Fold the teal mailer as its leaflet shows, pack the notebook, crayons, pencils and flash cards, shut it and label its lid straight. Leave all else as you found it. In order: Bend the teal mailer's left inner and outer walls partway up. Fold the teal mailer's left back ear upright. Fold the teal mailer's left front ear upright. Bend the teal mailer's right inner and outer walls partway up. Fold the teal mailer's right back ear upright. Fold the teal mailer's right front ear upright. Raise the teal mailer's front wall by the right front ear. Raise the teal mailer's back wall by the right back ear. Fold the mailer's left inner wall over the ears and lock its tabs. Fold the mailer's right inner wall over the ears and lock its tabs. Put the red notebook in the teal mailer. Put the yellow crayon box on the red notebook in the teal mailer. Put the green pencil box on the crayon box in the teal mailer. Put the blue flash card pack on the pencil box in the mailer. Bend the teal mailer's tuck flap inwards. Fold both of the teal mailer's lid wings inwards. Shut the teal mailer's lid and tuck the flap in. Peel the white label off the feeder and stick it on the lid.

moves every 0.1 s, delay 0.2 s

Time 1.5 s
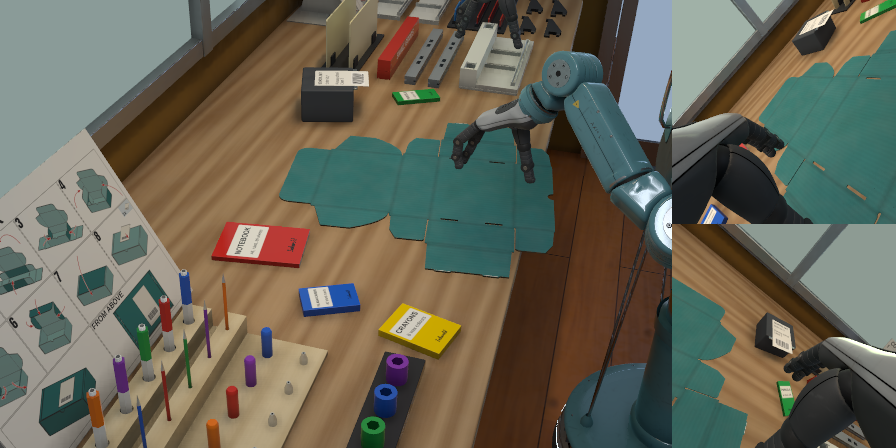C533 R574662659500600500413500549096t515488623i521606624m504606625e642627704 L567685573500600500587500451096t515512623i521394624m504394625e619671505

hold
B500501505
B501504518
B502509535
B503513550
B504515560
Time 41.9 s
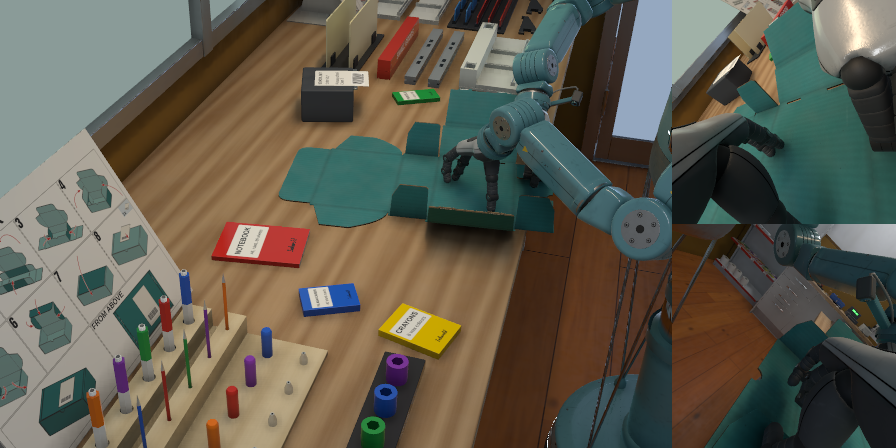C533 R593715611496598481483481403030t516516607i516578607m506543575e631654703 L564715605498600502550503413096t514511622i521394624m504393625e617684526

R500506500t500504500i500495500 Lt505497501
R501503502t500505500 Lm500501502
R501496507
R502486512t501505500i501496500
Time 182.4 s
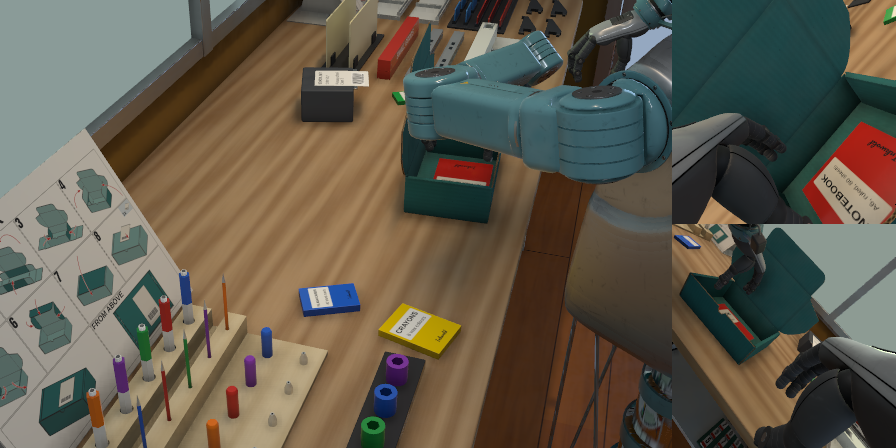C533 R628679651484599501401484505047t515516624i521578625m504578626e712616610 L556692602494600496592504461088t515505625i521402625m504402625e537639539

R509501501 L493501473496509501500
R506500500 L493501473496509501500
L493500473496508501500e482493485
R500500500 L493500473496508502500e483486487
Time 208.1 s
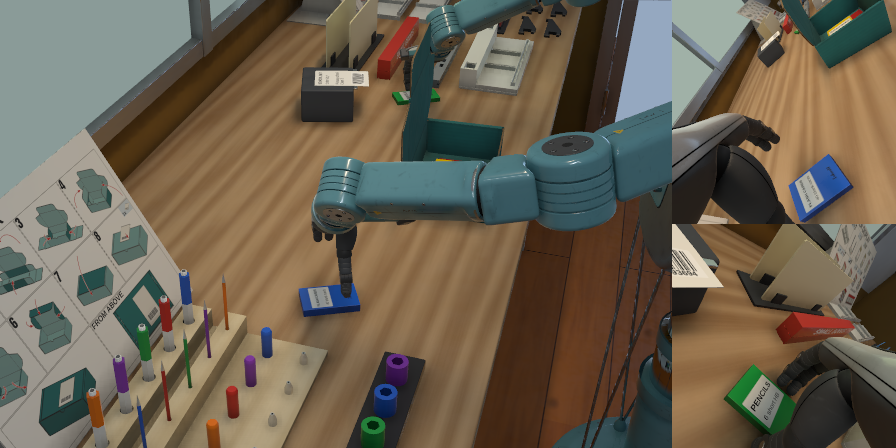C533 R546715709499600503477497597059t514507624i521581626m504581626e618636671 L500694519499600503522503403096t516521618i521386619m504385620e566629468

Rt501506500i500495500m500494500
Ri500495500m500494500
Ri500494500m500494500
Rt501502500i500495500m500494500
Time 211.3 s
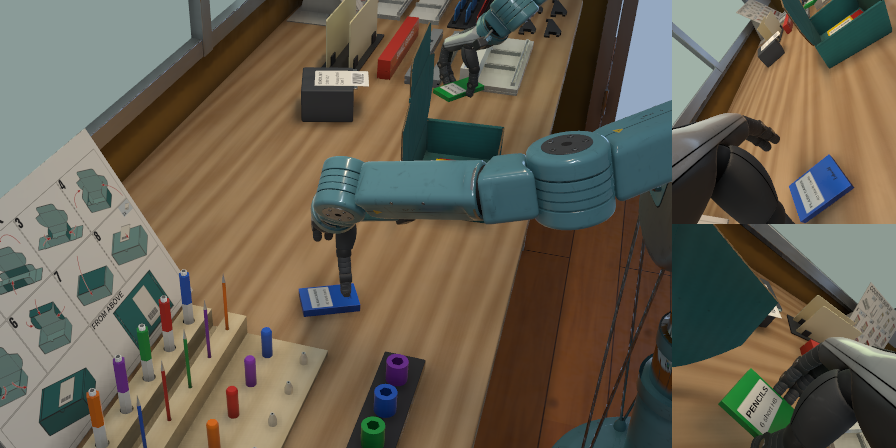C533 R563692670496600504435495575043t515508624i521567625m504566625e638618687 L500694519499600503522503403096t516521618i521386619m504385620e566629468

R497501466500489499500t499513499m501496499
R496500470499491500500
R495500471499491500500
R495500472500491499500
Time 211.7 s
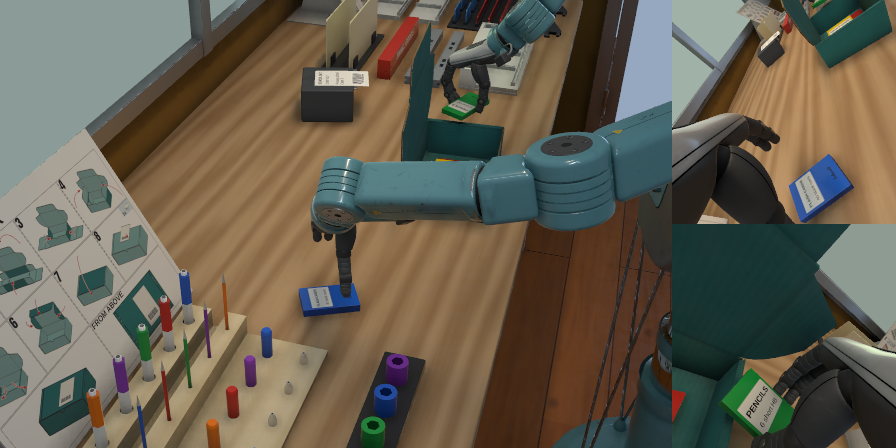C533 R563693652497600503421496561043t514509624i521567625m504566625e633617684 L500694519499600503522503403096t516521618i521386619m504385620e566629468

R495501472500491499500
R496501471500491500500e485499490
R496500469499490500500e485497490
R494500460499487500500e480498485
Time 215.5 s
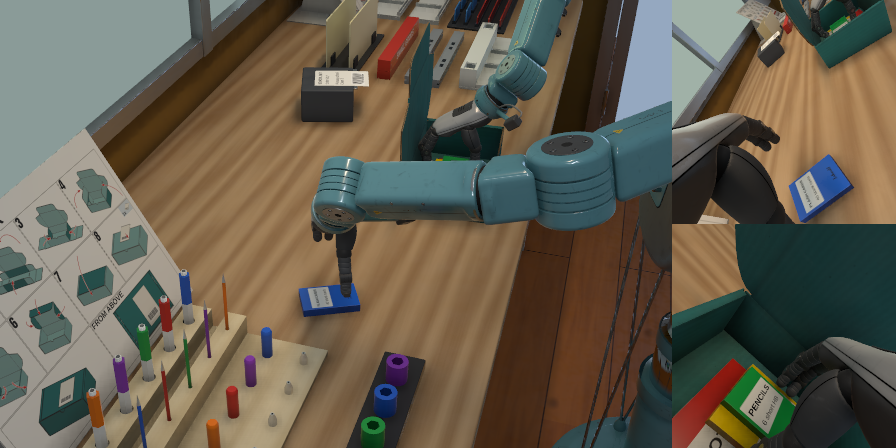C533 R554709616498600501403497525070t514498624i521584626m504582625e611628666 L500694519499600503522503403096t516521618i521386619m504385620e566629468

Rt500509501
Rt500509501
Rt500506500m501500500
Rt500505500m500499500
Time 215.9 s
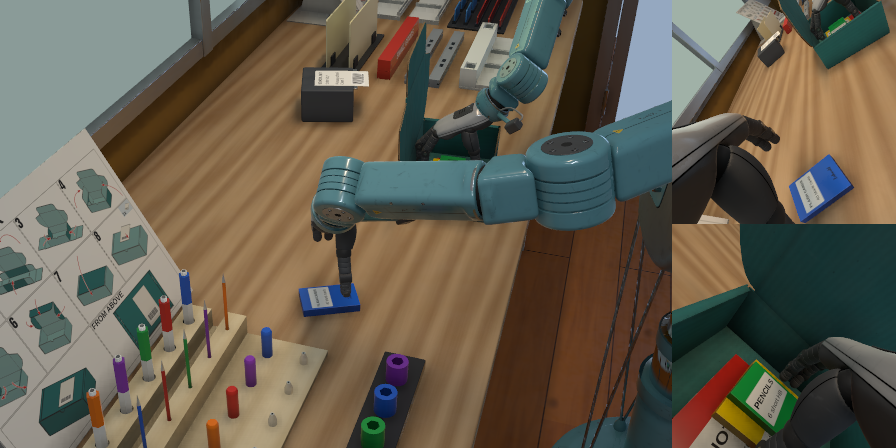C533 R554710616497600501403497525083t515495625i521591626m504594625e611629666 L500694519499600503522503403096t516521618i521386619m504385620e566629468

Rm500498500
Rm500498500
Rm500497500
hold
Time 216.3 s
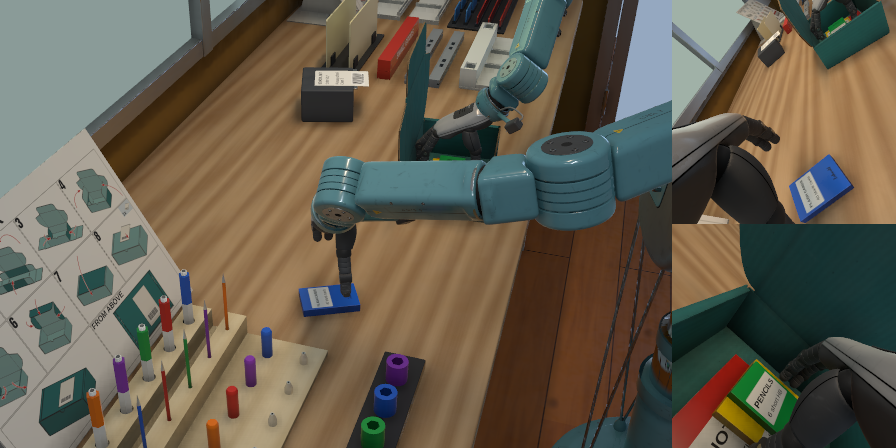C533 R554710616497600501403497525075t515502625i521591626m504593625e611628666 L500694519499600503522503403096t516521618i521386619m504385620e566629468

Rt500502500i500498500m500499500
Rt500506500i500495500m500498500
Rt499500500i500499500m500499500
Rt500503500i500498500m500498500
Rt500505500i500497500m500498500
Rt500505500
Rt500503500m500498500
Rt500502500i500498500
Rt500501500
R500500500t500501500i500499500m500499500 Lt499499501i500502502m500502502
R500496500t500501500 Lt499493504i500508505m500508505
R500489500t500501500 Lt500490505i500513506m500512505
R500477500i500501500m500501500 Lt500488505i500516504m500513503
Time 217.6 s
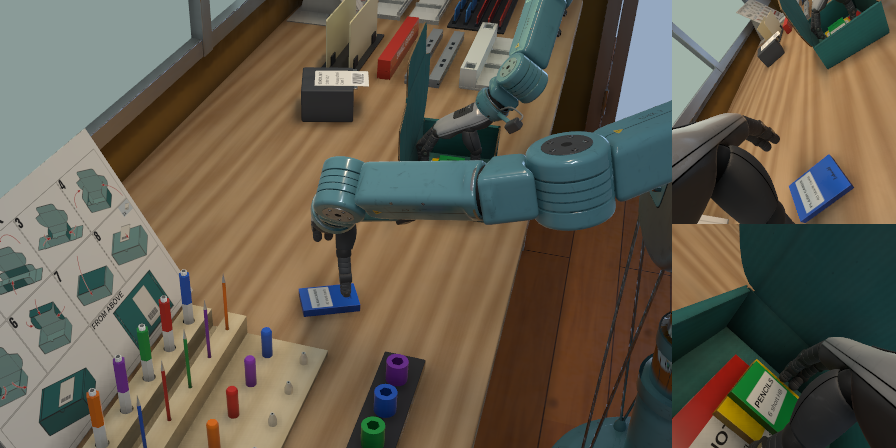C533 R554710616497600501403497525071t515504624i521589625m504589625e611628666 L500694519499600503522503403096t515521618i521386619m504385620e566629468

R500466502500499500500t500499500i500503500m500502500e504476507 Lt500489503i500512502m500511501
R502460507500495501500e511471514 Lt500490501
R506460514500491502500e522472523 Lt500494500i500504500m500506500
R510464523500487503500t500499500e534475530 Lt500497500m500505500
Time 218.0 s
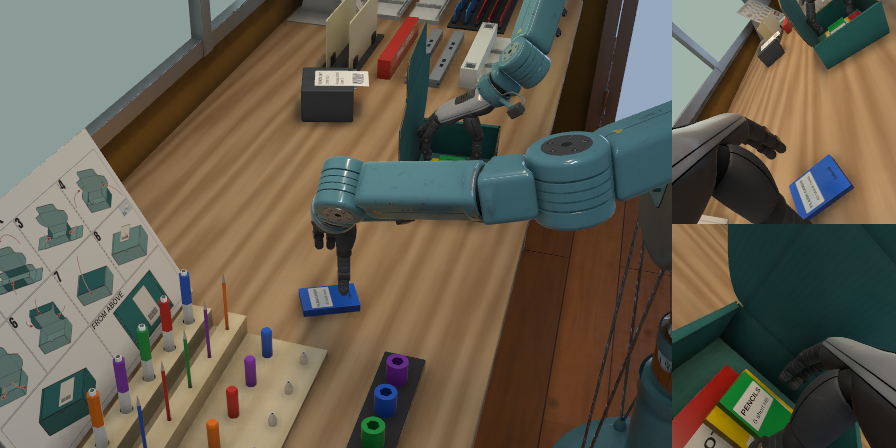C533 R554701616497600501403497524070t515504624i521589625m504590625e612623668 L500694519499600503522503403093t515509624i521403625m504399625e566629468

R513468531500484503500 Lt500498500i500501500m500502500
R515471534500482504500 Lt500493501i500504501m500502501
R516474534499482504500 Lt500498500i500501500
R515481533499481503500 Lt500495500i500503500m500503500
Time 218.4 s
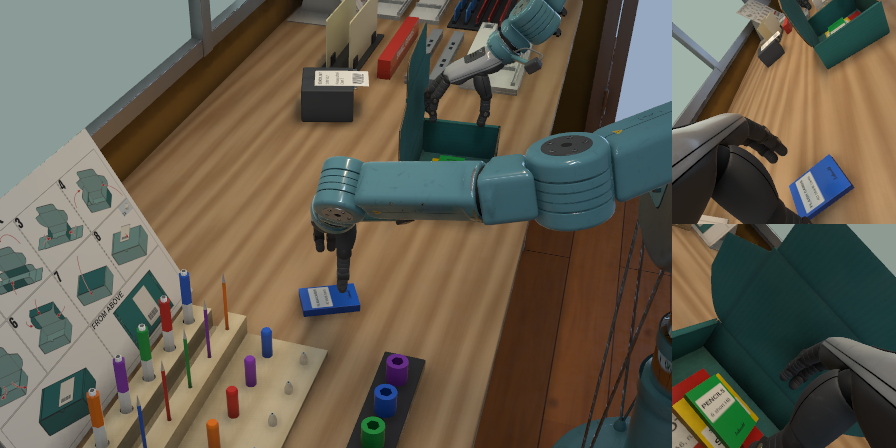C533 R558685625492600500401492507073t515503624i521591625m504591625e626612680 L500694519499600503522503403081t515502624i521406625m504405625e566629468

R514489532499481503500e548502517 Lt500501500i501498500m500501500
R514497532500481503500e544509514
R514503531500481503500e537508510 Li500498500m500499500
R512504529499482503500e529507506
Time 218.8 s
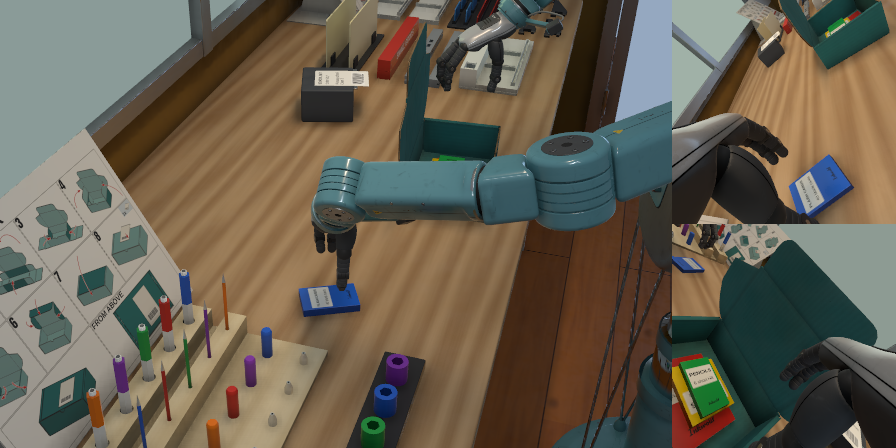C533 R564676639487599496403487479073t515503624i521591625m504591625e648610690 L500694519499600503522503403075t515497625i521409626m504407625e566629468

R510503527499484503500e525510504
R510504522500486503500
R508503517500489502500
R505502510500493501500
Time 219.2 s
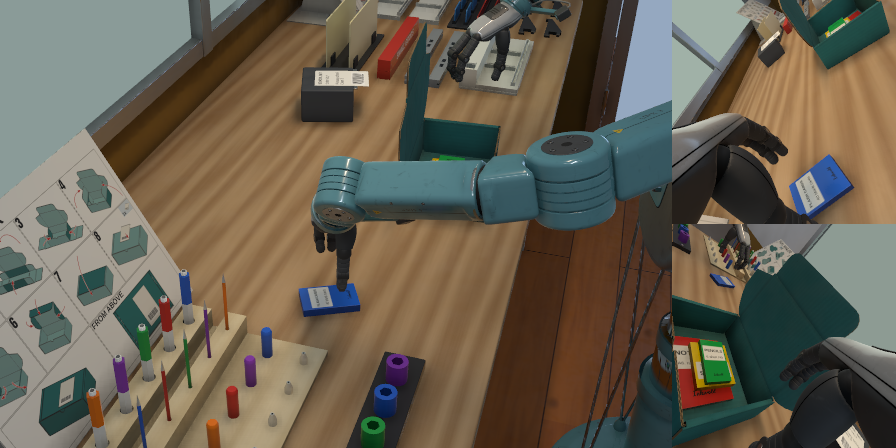C533 R570678652484598491412482456073t515503624i521591625m504591625e662614693 L500694519499600503522503403078t515499625i521407626m504407625e566629468

R502501504
hold
R500500499500499500500
hold
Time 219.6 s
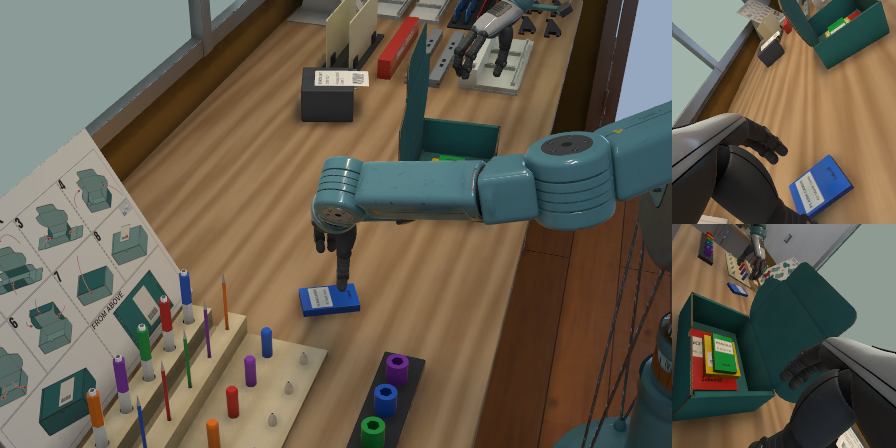C533 R572678657483598489418480447073t515503624i521591625m504591625e665616693 L500694519499600503522503403078t515499625i521407626m504407625e566629468

R500500500
hold
L499504502
L499510505500501500500
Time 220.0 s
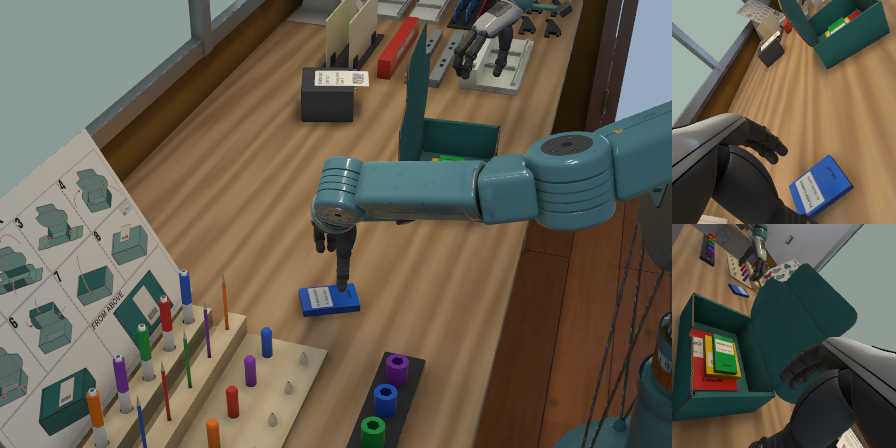C533 R572678657483598489418479446073t515503624i521591625m504591625e665616693 L500694519499600503522503403078t515499625i521407626m504407625e566629468

L497519509500502500500
L496527512500503500500
L497530512500503500500
L497527510500503500500
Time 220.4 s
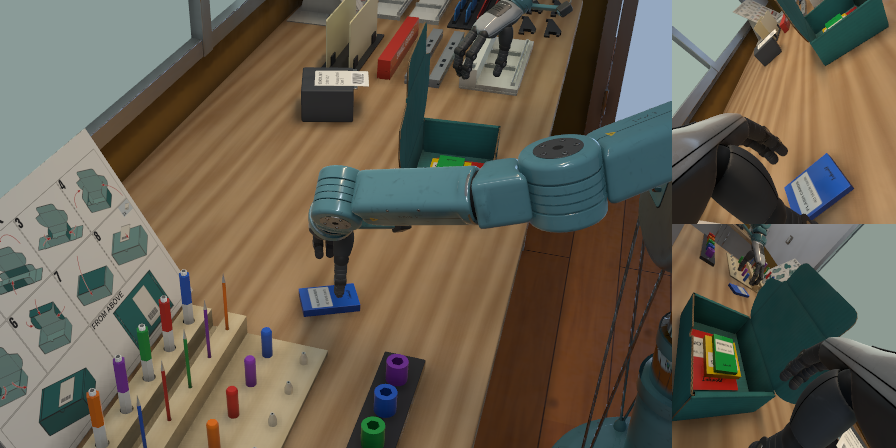C533 R572678657483598489418480446073t515503624i521591625m504591625e665616693 L499700522499600503520503402078t515499625i521407626m504407625e565631471

L498522506
L499517503
L500515500
L500513500
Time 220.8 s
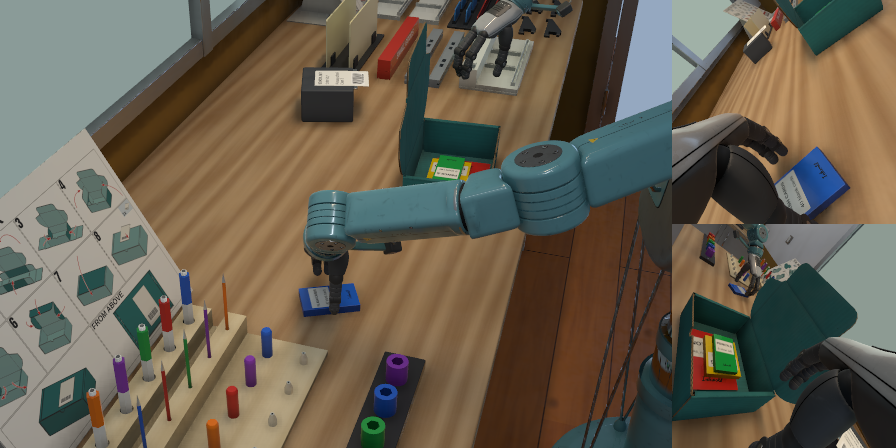C533 R572678657483598489418480446073t515503624i521591625m504591625e665616693 L499711526500600503517503401078t515499625i521407626m504407625e563639481

L500510501
hold
Lt500499500
hold
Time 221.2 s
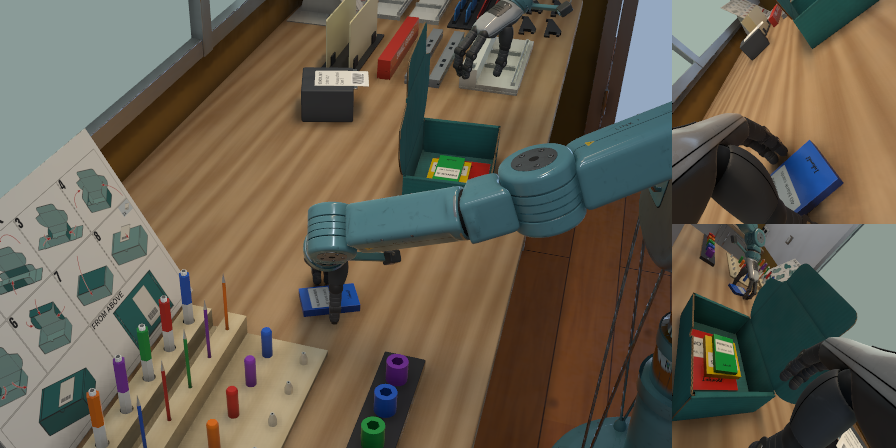C533 R572678657483598489418479446073t515503624i521591625m504591625e665616693 L498715526499600503517503402080t515501625i521407626m504407625e563642485

Li500499500m500501500
Lt500495500i500503500m500505500
hold
Lm500505500
Lt500494500i500503500m500505500
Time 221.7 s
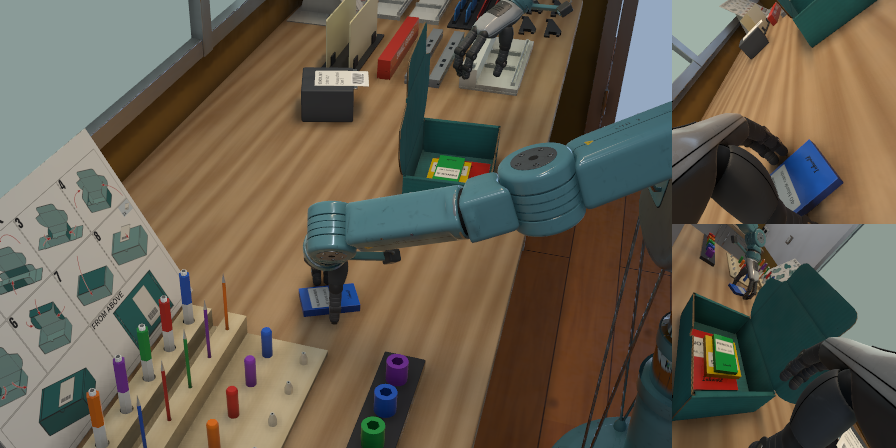C533 R572678657483598489418479446073t515503624i521591625m504591625e665616693 L498715526500600502517502401077t516501624i521408626m504409625e563642485

Lt499493501i500503500m500505500
Li500503500m500505500
Li500503500m500505500
Lt500494500i500503500m500505500
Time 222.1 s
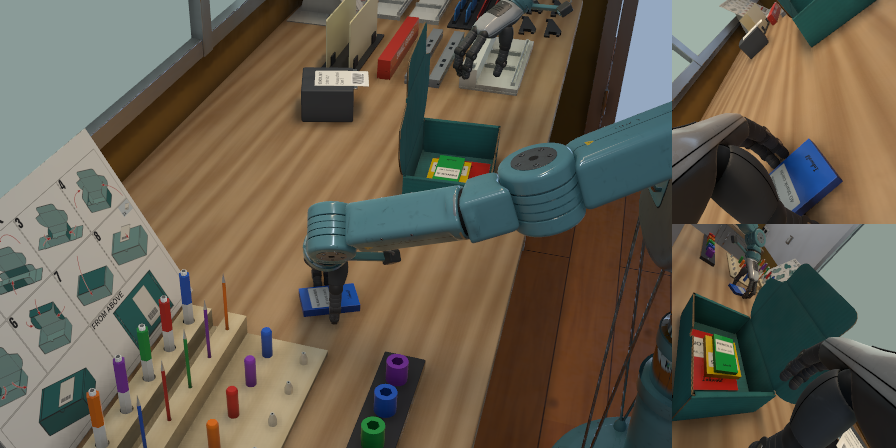C533 R572678657483598489418479446073t515503624i521591625m504591625e665616693 L498715526500600502517502401072t516500624i521412626m504415625e563642485

Lt500495500i500503500m500505500
Li500504500m500505500
Lt500493500m500505500
Li500504500m500505500
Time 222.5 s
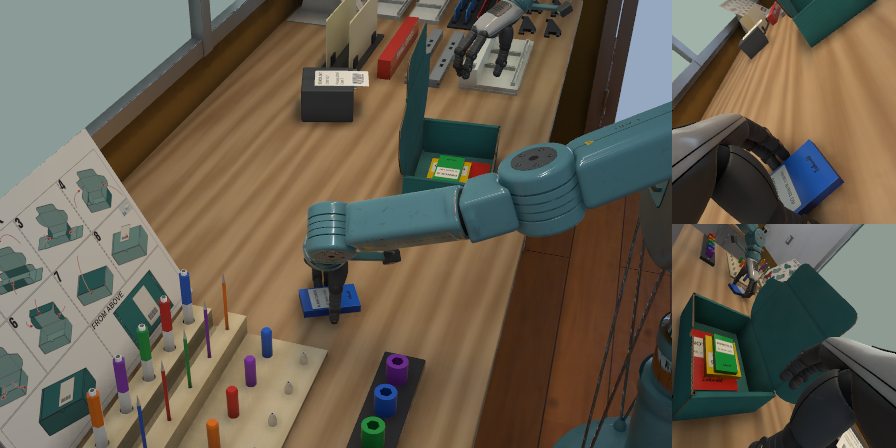C533 R572678657483598489418479446073t515503624i521591625m504591625e665616693 L498715526500600502517502401066t516499624i521415626m504421625e563642485

Li500504500m500505500
Lt499492501i500504500m500505500
Li500505500m500505500
Li500505500m500505500
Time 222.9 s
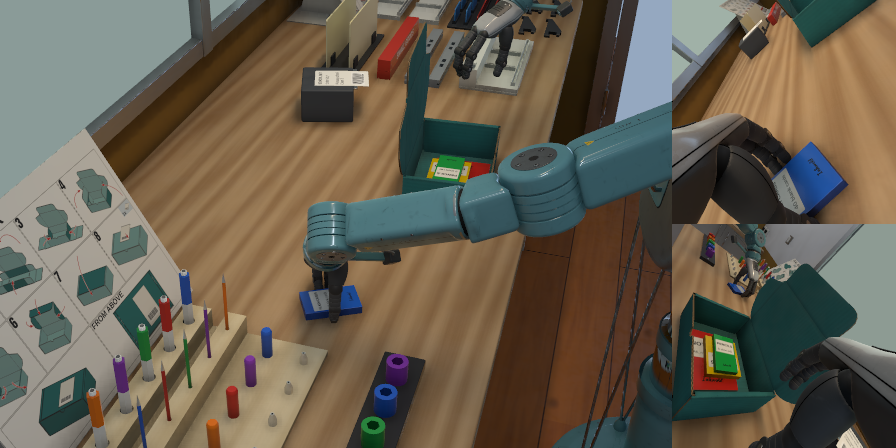C533 R572678657483598489418479446073t515503624i521591625m504591625e665616693 L498715526500600502517502401059t516497624i521420626m504426626e563642485

Lt500498500i500506500m500500499
Lt500499500i500506500
Li501506500
Li501507499
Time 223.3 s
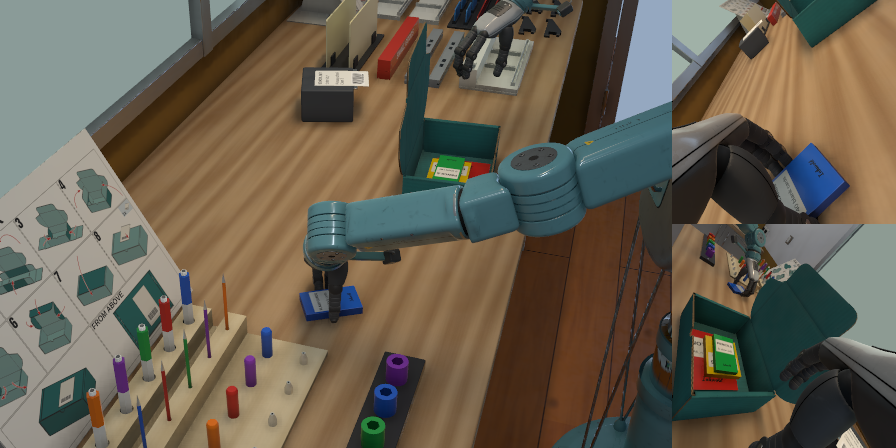C533 R572678657483598489418479446073t515503624i521591625m504591625e665616693 L498715526500600502517502401055t515497624i521426626m504428625e563642485

Lt500497500i500502499m500499500
Lt500492500i500503499m500501500
Lt500488501i499505499m500502500
Lt500486501i500507499m500503500
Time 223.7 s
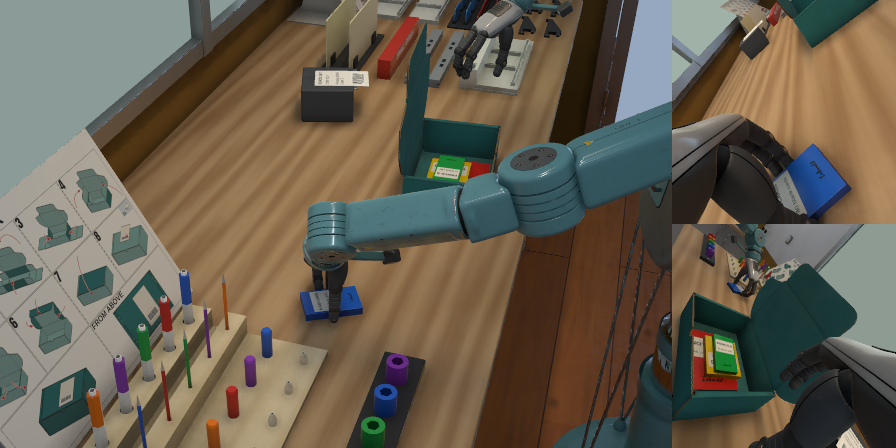C533 R572678657483598489418479446073t515503624i521591625m504591625e665616693 L498715526499600502517502401055t515498624i521429625m504428625e563642485

hold
Lt501486500i500508499m500503500
hold
Lm500502499
hold
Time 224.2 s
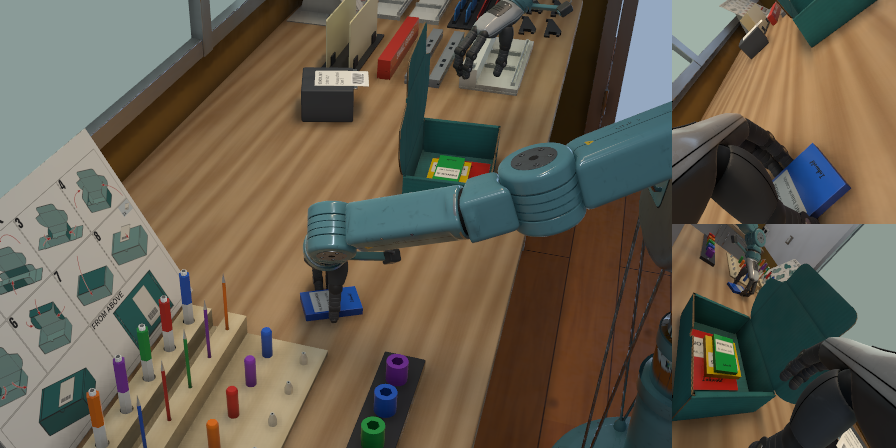C533 R572678657483598489418479446073t515503624i521591625m504591625e665616693 L498715526500600502517502401052t515497625i521430626m504429625e563642485

L501501500
L501498500
L500489500
L500478499e499484486
L500467500
